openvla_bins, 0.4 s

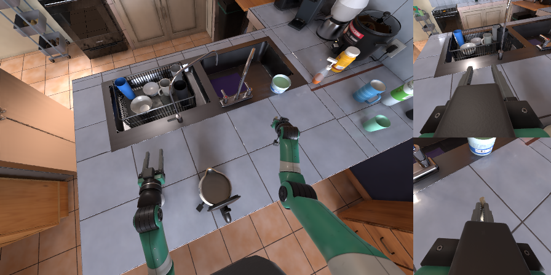R 392 -97 776, 26 -34 90, 93 34 -13, 6. L -214 66 567, -20 -67 71, 98 -20 8, 44. Base. Camera 753, 0 -36 -93

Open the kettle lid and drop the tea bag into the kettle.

76 152 114 166 136 108 24 128 128 128 128 128 128 139 128 128 128
